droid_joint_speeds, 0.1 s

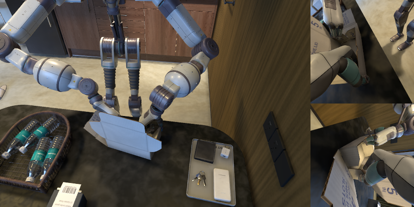R joints 74 34 -100 108 7 -40 14, 623 64 60, 64 -7 -76, 11 99 1, 0, tips 23 49 153, 25 66 154, 9 56 78. L joints 39 46 -38 100 63 -82 -53, 569 289 39, -1 36 -93, -7 93 36, 16, tips 29 -30 154, 23 -79 154, 9 -54 88. Torso joints 536. Base. Camera 1261 336 910, -72 -5 -70, -7 100 0

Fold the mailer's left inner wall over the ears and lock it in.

[0.00, 0.00, 0.00, 0.00, 0.00, 0.00, 0.00, 1.00, 0.000, 0.000, 0.000, 0.000, 0.000, 0.000, 0.000, 0.000, 0.000, -0.02, 0.02, 0.04, -0.01, 0.10, 0.03, -0.07, 0.99, 0.000, 0.000, 0.000, 0.000, 0.000, 0.000, 0.000, 0.000, 0.000, 0.001, 0.000, 0.000, 0.00]
